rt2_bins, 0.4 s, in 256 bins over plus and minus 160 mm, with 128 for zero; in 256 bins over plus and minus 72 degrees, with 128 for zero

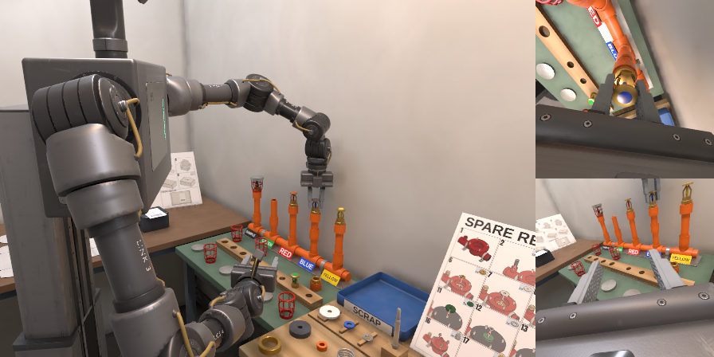R 370 111 185, 31 95 0, 95 -31 0, 66. L 598 429 233, 0 0 -100, 99 -16 0, 28. Base. Camera 268 -837 668, 12 96 -25, 99 -12 1

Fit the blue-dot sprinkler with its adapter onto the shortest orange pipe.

0 128 128 128 128 128 128 101 128 128 124 128 128 128 254 128 128 128
